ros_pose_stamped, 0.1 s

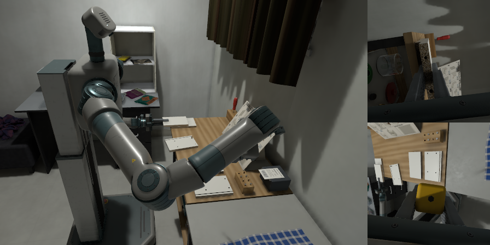R 572 -407 393, 0 54 -84, -14 -83 -54, 42. L 407 499 24, 100 1 0, 0 0 100, 16. Base. Camera 263 -1051 909, 15 86 -50, 99 -15 4
right_pose: {position: {x: 0.5718, y: -0.4073, z: 0.3932}, orientation: {x: -0.957, y: 0.066, z: 0.020, w: 0.283}}
right_gripper: {position: 0.0418}
left_pose: {position: {x: 0.4069, y: 0.4989, z: 0.0240}, orientation: {x: 0.499, y: 0.503, z: 0.501, w: 0.497}}
left_gripper: {position: 0.0156}
base: {forward: 0.0000, left: 0.0000, turn_left: 0.000}

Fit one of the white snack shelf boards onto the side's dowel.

right_pose: {position: {x: 0.5715, y: -0.4076, z: 0.3942}, orientation: {x: -0.957, y: 0.066, z: 0.020, w: 0.283}}
right_gripper: {position: 0.0318}
left_pose: {position: {x: 0.4070, y: 0.4983, z: 0.0326}, orientation: {x: 0.500, y: 0.500, z: 0.501, w: 0.498}}
left_gripper: {position: 0.0000}
